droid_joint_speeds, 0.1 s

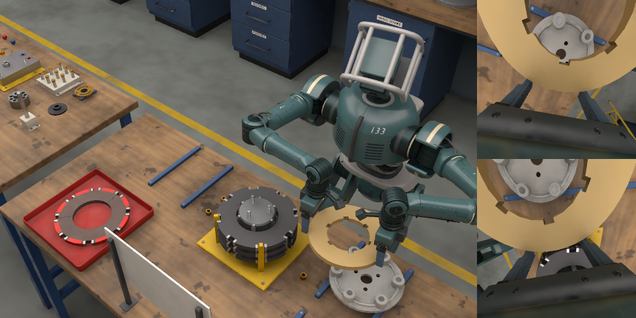R joints 98 7 -84 87 -83 100 163, 424 37 210, 1 -4 -100, 99 14 0, 90. L joints 106 62 -93 116 -78 100 153, 390 273 211, -2 4 -100, -99 -15 2, 90. Torso joints 357. Base. Camera 1388 624 1490, -54 -50 -68, -66 75 -3

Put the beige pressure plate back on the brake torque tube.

[0.34, 0.70, -0.40, 0.43, 0.36, -0.29, -0.22, 0.19, 0.20, -0.75, -0.24, -0.24, 0.15, -0.19, 0.39, 0.19, -0.003, 0.000, 0.000, 0.00]
